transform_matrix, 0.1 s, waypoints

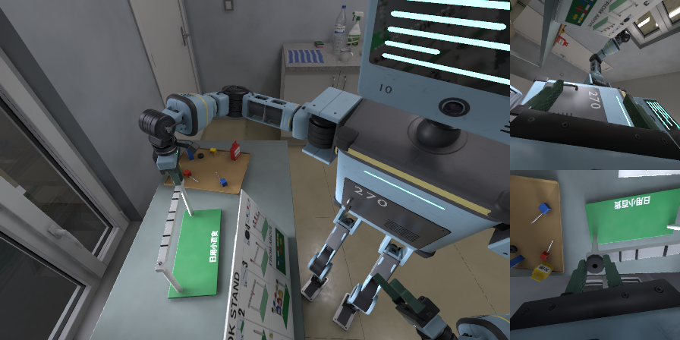R 413 -560 225, 0 -1 -100, 63 77 -1, 30. L 234 85 135, -12 -95 28, 42 21 89, 110. Base. Camera 614 -8 773, -51 -49 -71, -67 74 -3
right matrix: -0.775 0.632 0.002 0.413 0.632 0.775 -0.009 -0.560 -0.007 -0.005 -1.000 0.225; gripper: 0.030
left matrix: 0.901 0.417 -0.123 0.234 -0.226 0.207 -0.952 0.085 -0.371 0.885 0.281 0.135; gripper: 0.110
base: 0.000 0.000 0.000

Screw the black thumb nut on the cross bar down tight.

right matrix: -0.372 0.928 0.005 0.413 0.928 0.372 -0.011 -0.560 -0.012 0.001 -1.000 0.225; gripper: 0.000
left matrix: 0.904 0.410 -0.123 0.235 -0.224 0.208 -0.952 0.085 -0.364 0.888 0.280 0.136
